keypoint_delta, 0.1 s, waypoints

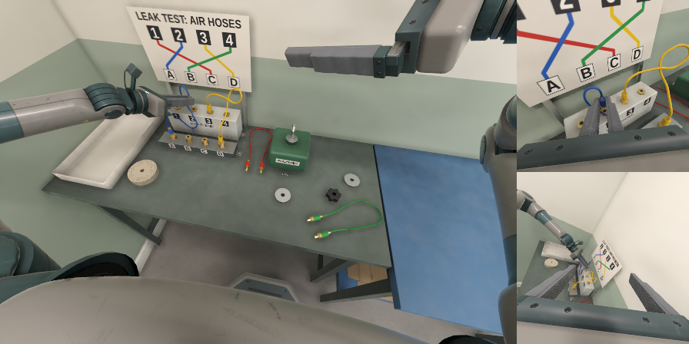R 89 102 335, -69 29 67, 54 -41 74, 128. L -250 427 614, 52 48 71, 81 0 -59, 14. Camera 1397, 0 82 58, 100 0 0

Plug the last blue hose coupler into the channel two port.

R500500500500500500500500499 L499509501489500507512501490
